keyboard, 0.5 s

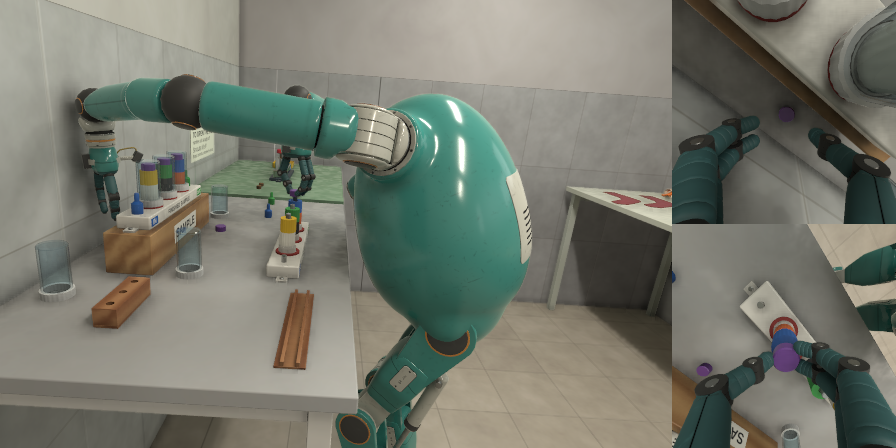R -95 242 1144, 2 100 -2, 81 -3 -59, 20, tips 0 -18 144, 12 18 146, -12 19 146. L -503 282 968, 6 100 5, 59 0 -80, 53, tips 0 36 146, 12 -35 147, -12 -35 147. Base. Camera 386, 2 28 96, 100 -7 0

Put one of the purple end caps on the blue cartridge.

R> d2 f12 x15 thumb 0 -1 1 middle 0 0 -1
